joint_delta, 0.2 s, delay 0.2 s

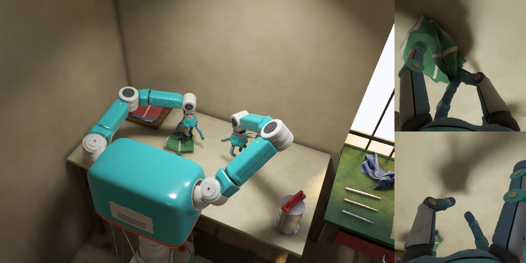R joints 125 61 -123 110 -62 59 75, 442 -239 129, -1 -1 -100, -94 35 1, 27, tips 0 -21 123, 97 0 108, 0 20 123, -96 0 109. L joints 96 29 -82 77 -83 82 65, 506 45 79, -1 0 -100, 100 -4 -1, 0, tips 0 5 122, 76 0 121, 0 -7 122, -75 0 122. Torso joints 333. Base. Camera -716 -554 1460, 64 29 -71, 41 -91 0

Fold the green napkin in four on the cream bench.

R500500500500500500500501t500500500i500500500m500500500r500500500 L512538511530515518496500t500480485i500500500m500530476r499500500 B500500500
